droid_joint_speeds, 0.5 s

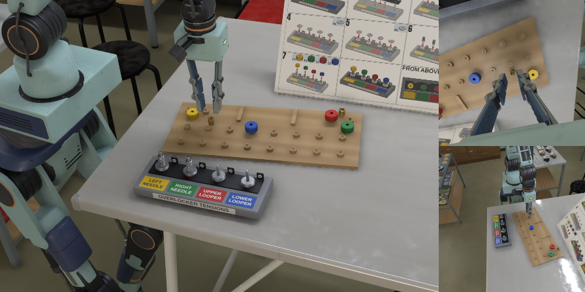R joints -12 11 0 123 0 46 -89, 399 77 71, 0 0 -100, -98 -18 0, 25. Torso joints 397. Base. Camera 1003 -885 870, -40 66 -63, 88 46 -8

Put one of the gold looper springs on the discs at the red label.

[-0.02, 0.00, 0.01, 0.01, 0.00, -0.01, 0.03, 0.82, 0.000, 0.000, 0.000, 0.000]
